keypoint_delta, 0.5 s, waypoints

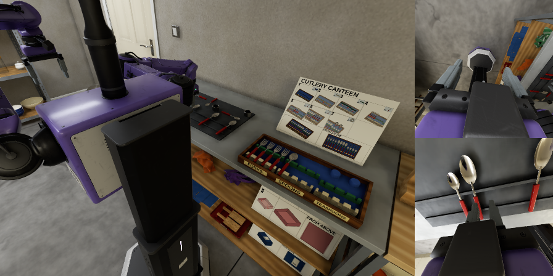R -87 554 1068, 0 100 -1, 75 -1 -66, 25. L -620 304 788, 0 100 0, 67 0 74, 94. Base. Camera 1486, 2 60 80, 100 -3 0

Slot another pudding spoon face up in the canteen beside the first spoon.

R480513508499500501499501501 L500500500 B500500500
